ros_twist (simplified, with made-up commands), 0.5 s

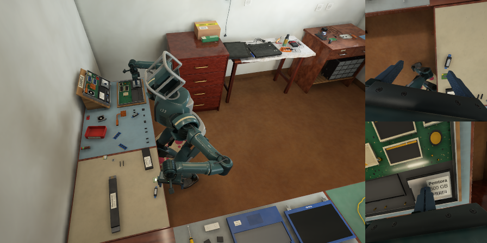R 101 -639 34, 1 0 -100, -26 -97 0, 1. L 265 460 141, -1 0 -100, 83 -56 -1, 110. Base. Camera 434 920 1228, -31 -59 -75, -88 47 0

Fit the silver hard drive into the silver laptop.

right_twist: {linear: {x: 0.000, y: 0.000, z: 0.006}, angular: {x: 0.01, y: -0.02, z: 0.00}}
right_gripper: {position: 0.013}
left_twist: {linear: {x: 0.000, y: 0.000, z: 0.000}, angular: {x: 0.00, y: 0.00, z: 0.00}}
left_gripper: {position: 0.110}
cmd_vel: {linear: {x: 0.000, y: 0.000}, angular: {z: 0.000}}
